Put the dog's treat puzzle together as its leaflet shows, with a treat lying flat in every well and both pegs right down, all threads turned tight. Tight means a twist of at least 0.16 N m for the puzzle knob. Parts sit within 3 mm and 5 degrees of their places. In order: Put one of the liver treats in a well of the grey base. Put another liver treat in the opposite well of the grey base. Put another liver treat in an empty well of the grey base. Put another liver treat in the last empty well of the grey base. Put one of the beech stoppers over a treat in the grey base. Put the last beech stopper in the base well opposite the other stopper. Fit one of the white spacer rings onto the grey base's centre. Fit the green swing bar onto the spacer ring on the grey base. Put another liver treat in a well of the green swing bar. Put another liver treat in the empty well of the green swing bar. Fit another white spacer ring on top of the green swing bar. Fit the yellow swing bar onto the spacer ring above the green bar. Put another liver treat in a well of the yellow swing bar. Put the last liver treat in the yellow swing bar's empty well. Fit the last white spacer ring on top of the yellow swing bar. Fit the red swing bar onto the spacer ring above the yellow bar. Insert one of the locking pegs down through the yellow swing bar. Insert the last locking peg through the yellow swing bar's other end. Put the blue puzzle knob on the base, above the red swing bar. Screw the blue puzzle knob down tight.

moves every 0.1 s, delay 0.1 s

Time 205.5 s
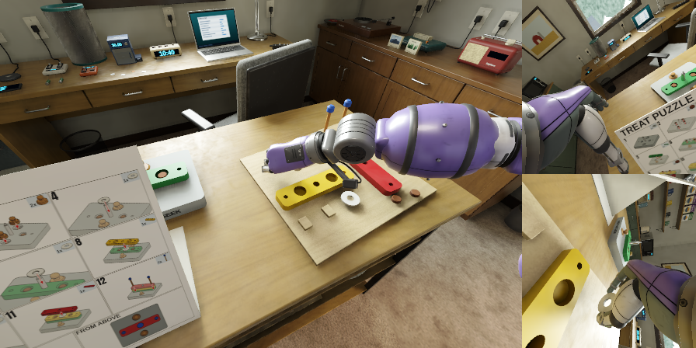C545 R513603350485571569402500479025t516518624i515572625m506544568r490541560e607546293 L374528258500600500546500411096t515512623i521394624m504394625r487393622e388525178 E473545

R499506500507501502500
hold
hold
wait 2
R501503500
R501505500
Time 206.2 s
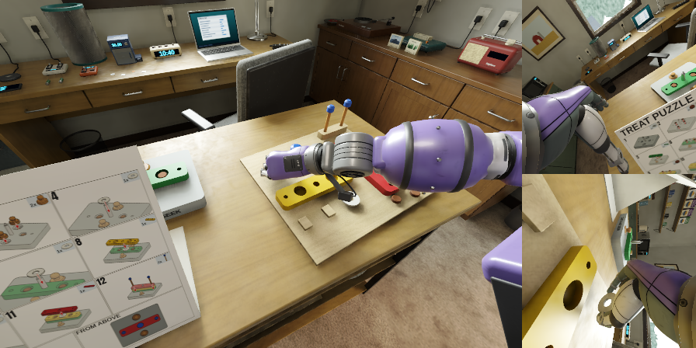C545 R512605350485567573402500480025t516518624i515572625m506544568r490541560e607548293 L374528258500600500546500411096t515512623i521394624m504394625r487393622e388525178 E473545

R500505500
R500504500
R500503499497500499500
R501503497494500498500
R501503497492500498500
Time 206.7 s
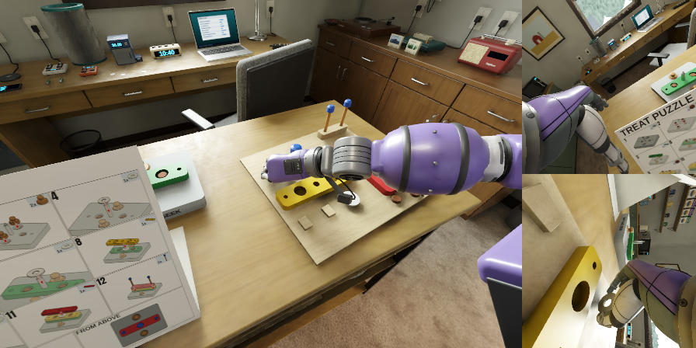C545 R513607350485569571402500480025t516518624i515572625m506544568r490541560e607548293 L374528258500600500546500411096t515512623i521394624m504394625r487393622e388525178 E473545

R501503497490500498500
R500502498488500498500t499503500
R500502499489500498500
R499501499493500498500t499502501i499498501m500500506r500499506
Rt499503501
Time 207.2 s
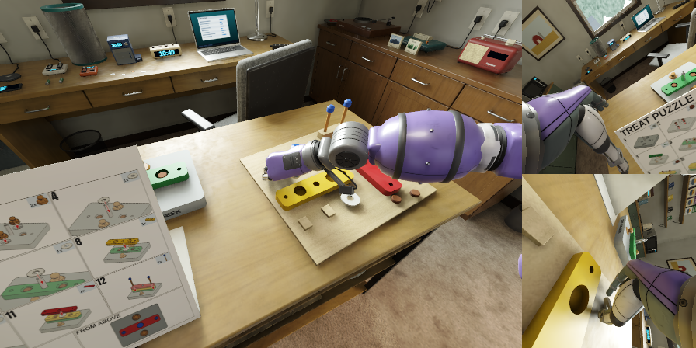C545 R513609348488581557402500480016t515524624i516567625m506544568r490541560e605547296 L374528258500600500546500411096t515512623i521394624m504394625r487393622e388525178 E473545

Rt500504500i500497500
Rt500501500i499500500
Rt500494500i500509500
Rt500487500i500515500
Rt500483500i500518500
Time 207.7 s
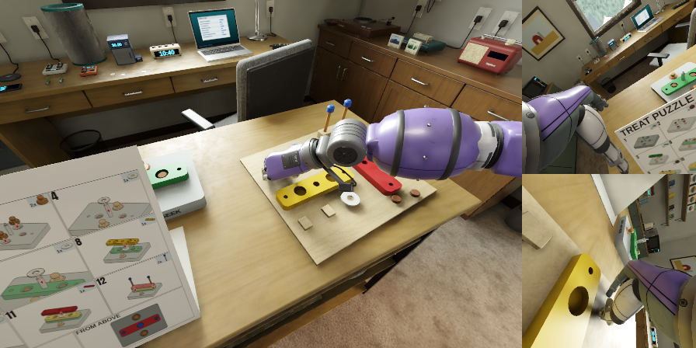C545 R513609348489582556402500480022t515520624i515573626m506544574r490540566e605547296 L374528258500600500546500411096t515512623i521394624m504394625r487393622e388525178 E473545

Ri500513500
hold
hold
hold
hold
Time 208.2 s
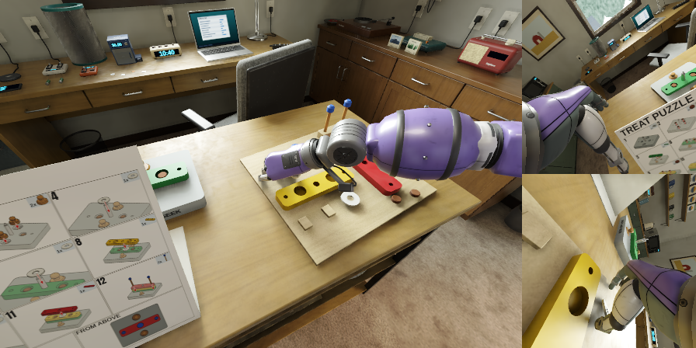C545 R513609348489582556402500480041t515508624i515585626m506544574r490540566e605547296 L374528258500600500546500411096t515512623i521394624m504394625r487393622e388525178 E473545

hold
R500499500
R500498500
R500498500
R500497501496501499500
R499496502490503498500
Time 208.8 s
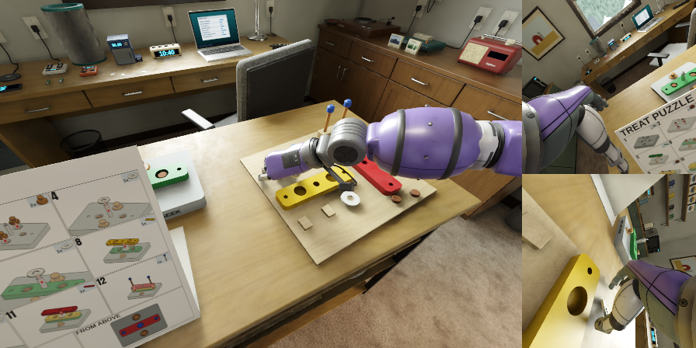C545 R513608348489582556402501480041t515508624i515585626m506544574r490540566e604547296 L374528258500600500546500411096t515512623i521394624m504394625r487393622e388525178 E473545

R499495502486505498500
R499495502485505498500
R499495502485505498500
R499495502485505498500
R500495502485505498500
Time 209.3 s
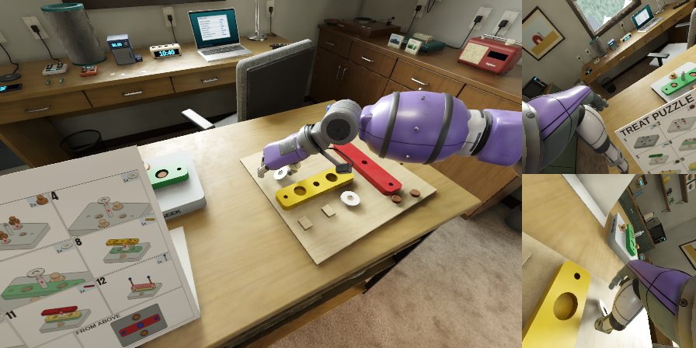C545 R513606348496594533401500489041t515508624i515585626m506544574r490540566e600547300 L374528258500600500546500411096t515512623i521394624m504394625r487393622e388525178 E473545

R500495503485505499500
R500495503485505499500
R500496502485505499500
R500496502486505499500
R500496503486505500500
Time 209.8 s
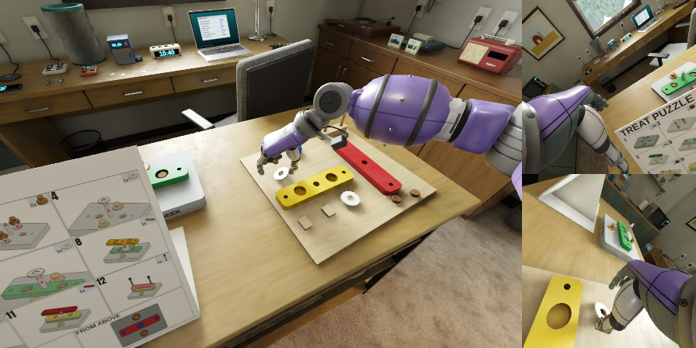C545 R513604348500600503400500499041t515508624i515585626m506544574r490540566e594548304 L374528258500600500546500411096t515512623i521394624m504394625r487393622e388525178 E473545

R501496503485505500500
R501497503485505501500
R500498502490503501500
R500499500496501500500
hold
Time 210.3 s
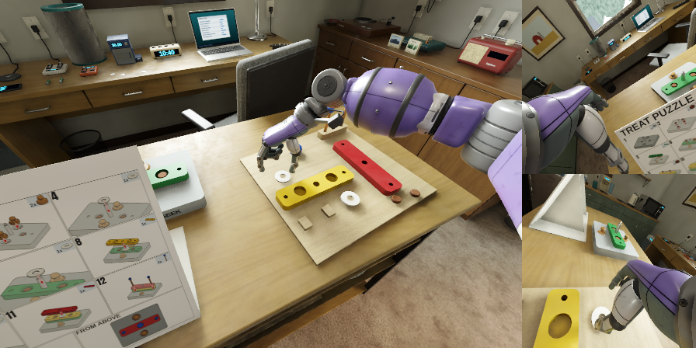C545 R513602348499598483400500506041t515508624i515585626m506544574r490540566e590550307 L374528258500600500546500411096t515512623i521394624m504394625r487393622e388525178 E473545

hold
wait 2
Rt500497500i500504500
Rt500490500i500511500
Rt500484500i500516499
Rt500484499i500515498
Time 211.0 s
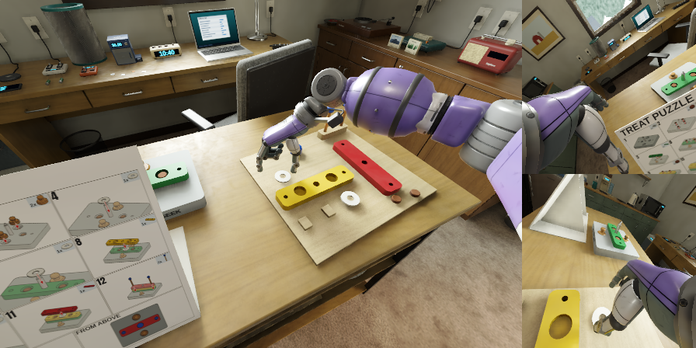C545 R513602348499599483400500506057t515498625i515596626m506544574r490540566e590549307 L374528258500600500546500411096t515512623i521394624m504394625r487393622e388525178 E473545

Rt500490498i500509498
hold
hold
Rt500499500
hold
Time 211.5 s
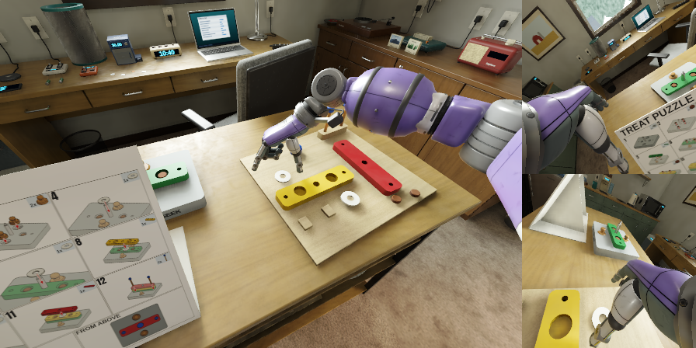C545 R513602348499599483400500506072t515488623i515605624m506544574r490540566e590549307 L374528258500600500546500411096t515512623i521394624m504394625r487393622e388525178 E473545

R501500501t500511502i500488502
R501500501499499500500t500516501i500483499
R502500501t500511501i500484496
R502501501499499500500t500507498i500488488
R503501501498498500500t500508493i501490485
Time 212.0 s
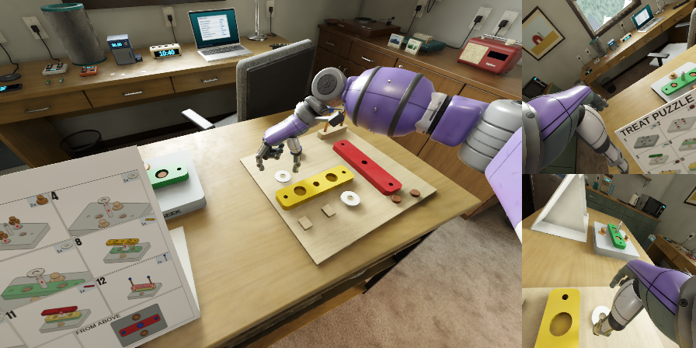C545 R514602349499598482400500504046t515503624i515585619m506544574r490540566e590550307 L374528258500600500546500411096t515512623i521394624m504394625r487393622e388525178 E473545

R503502501498498500500t501512484i500497492
R504502501498498500500t501510486i500499497
R504503501498498500500t499503500i500497498m500500499r500500499
R504503501499498500500t499498501i501498497m500500501r499500500
R503504501499498500500t499499499i500501500m500500501r499500500
